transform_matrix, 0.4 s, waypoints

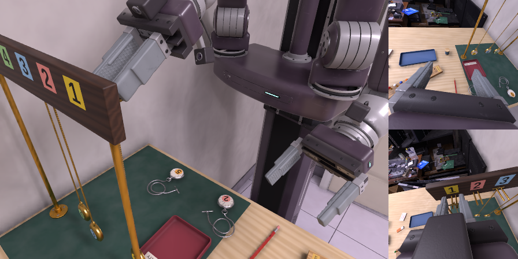R 616 155 426, 83 17 -53, 20 -98 0, 29. L 406 317 227, 85 -8 -53, -12 -99 -3, 94. Camera 723 440 551, -52 -65 -55, -78 63 0
right matrix: 0.516 0.200 0.833 0.616 0.103 -0.980 0.171 0.155 0.850 -0.002 -0.526 0.426; gripper: 0.029
left matrix: 0.521 -0.117 0.845 0.406 -0.086 -0.993 -0.085 0.317 0.849 -0.029 -0.528 0.227; gripper: 0.094

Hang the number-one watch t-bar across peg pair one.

right matrix: 0.514 0.201 0.834 0.624 0.103 -0.980 0.172 0.157 0.852 -0.003 -0.524 0.422; gripper: 0.027
left matrix: 0.521 -0.117 0.845 0.406 -0.087 -0.993 -0.085 0.317 0.849 -0.029 -0.528 0.227
